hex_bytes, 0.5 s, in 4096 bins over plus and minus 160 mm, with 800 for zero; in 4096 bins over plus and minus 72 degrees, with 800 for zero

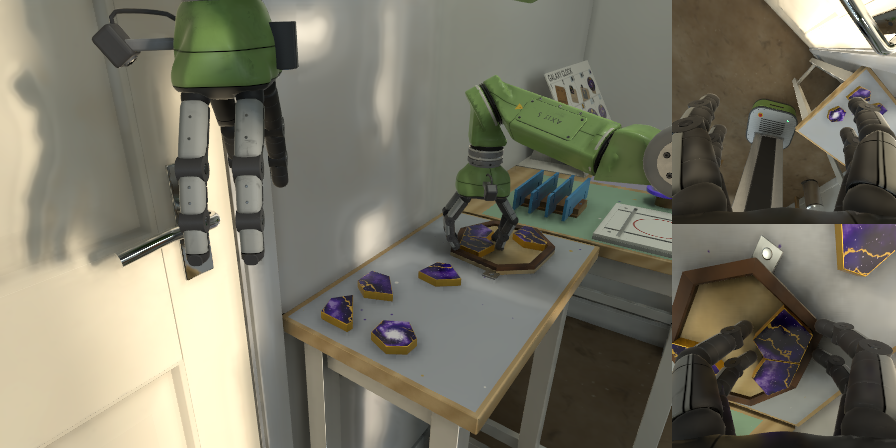R 257 400 810, 0 100 0, -100 0 10, 63, tips 19 -39 147, 18 40 147, -18 40 147, -18 -39 146. L -76 140 356, 0 100 0, 2 0 100, 126, tips 18 74 147, 18 -74 147, -18 -74 147, -18 74 147. Base. Camera 432, -1 41 91, 100 2 0

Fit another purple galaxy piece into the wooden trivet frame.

8348437197FF8017F1803800800800800800800800800800800800800800800800800800800000800800800800800800800800800800800800800800800
